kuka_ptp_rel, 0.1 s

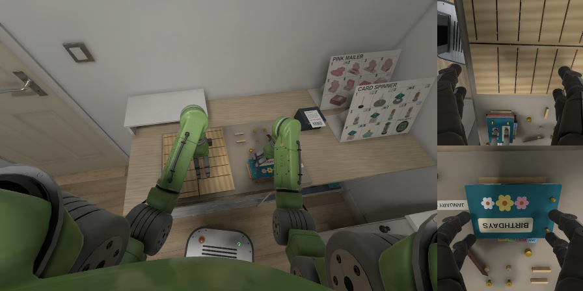R joints -1 -9 40 76 127 139 22, 472 -189 83, -1 0 -100, -27 96 0, 105, tips 18 -61 147, 18 60 147, -18 61 147, -18 -60 147. L joints -15 -37 83 64 57 -144 -94, 416 111 167, 0 0 -100, 97 26 0, 126, tips 18 74 147, 18 -75 147, -18 -74 147, -18 74 147. Torso joints 761. Base. Camera 100 7 813, 51 5 -86, 10 -99 0

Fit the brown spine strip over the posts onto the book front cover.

R: PTP_REL {A1 0.43, A2 1.46, A3 -0.23, A4 -1.61, A5 0.10, A6 -0.13, A7 -1.32}
R: GRIP(89.7)
R: SET_thumb({thumb_x 0.0, thumb_y 1.5, thumb_z 0.0})
R: SET_index({index_x 0.0, index_y -3.0, index_z 0.0})
R: SET_middle({middle_x 0.0, middle_y -3.1, middle_z 0.0})
R: SET_ring({ring_x 0.0, ring_y 3.0, ring_z 0.0})
